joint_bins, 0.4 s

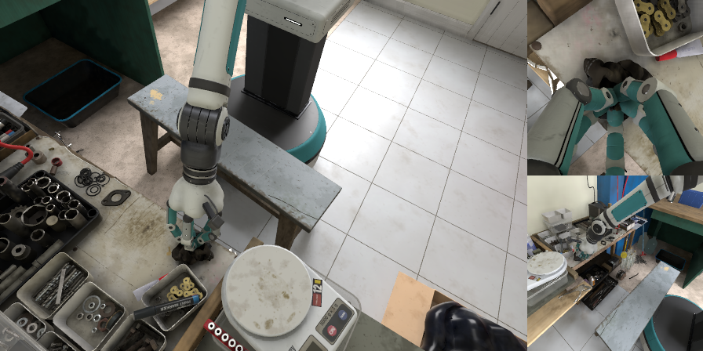R joints -19 54 78 1 18 108, 776 254 657, 46 16 -87, 6 -99 -15, 3, tips 0 -7 142, 10 -5 144, 7 8 144, -6 9 144, -9 -5 144. Torso joints 481. Camera 924 451 1259, -51 -22 -83, -52 85 9

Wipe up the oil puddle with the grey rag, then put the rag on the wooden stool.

126 138 109 123 137 132 36 128 128 128 128 128 128 128 128 128 128 128 128 128 128 128 128
